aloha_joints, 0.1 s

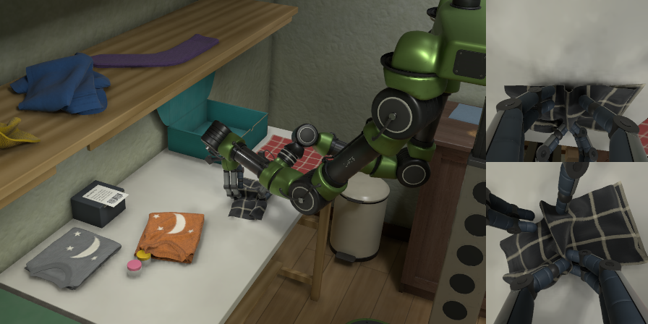R joints -21 -1 110 35 -71 105, 518 -2 22, 40 9 -91, -3 -99 -11, 0, tips 0 -5 141, 12 6 144, -12 7 144. L joints -12 29 75 42 -94 124, 595 21 33, -20 -5 -98, 19 -98 2, 35, tips 0 26 146, 12 -26 147, -12 -26 147. Torso joints 557. Base. Camera -133 1438 1040, 39 -78 -49, -89 -46 3
[-0.214, 0.503, 1.304, 0.727, -1.633, 2.158, 0.28, 0.000, 0.026, 0.146, 0.012, -0.026, 0.147, -0.012, -0.026, 0.147, -0.359, -0.016, 1.919, 0.612, -1.245, 1.835, 0.00, 0.000, -0.005, 0.141, 0.012, 0.006, 0.144, -0.012, 0.007, 0.144, 0.557, 0.000, 0.000, 0.000]

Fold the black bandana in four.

[-0.218, 0.492, 1.287, 0.724, -1.609, 2.144, 0.29, 0.000, 0.028, 0.146, 0.012, -0.026, 0.147, -0.012, -0.026, 0.147, -0.361, -0.015, 1.918, 0.610, -1.245, 1.836, 0.00, 0.000, 0.008, 0.135, 0.012, -0.005, 0.139, -0.012, -0.005, 0.139, 0.557, 0.000, 0.000, 0.000]
